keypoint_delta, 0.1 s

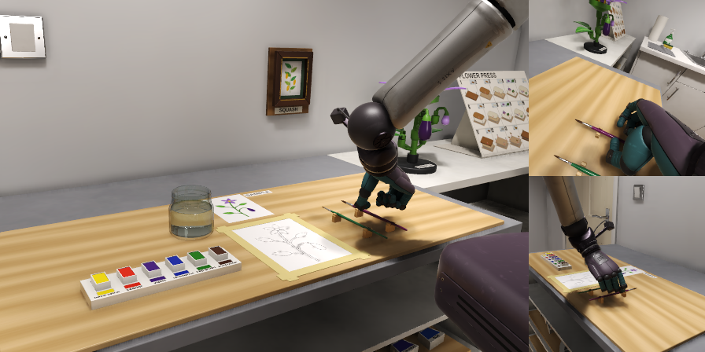R 226 324 888, -19 94 29, 84 0 54, 10, tips 18 29 107, 18 65 107, 6 43 74, -10 40 66, -22 39 60. Base. Camera 359, 1 28 96, 100 -4 0

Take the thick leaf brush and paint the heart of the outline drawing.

R499509499504499502497499497t500500500i500499500m499500500r500500500l500500499 B500500500
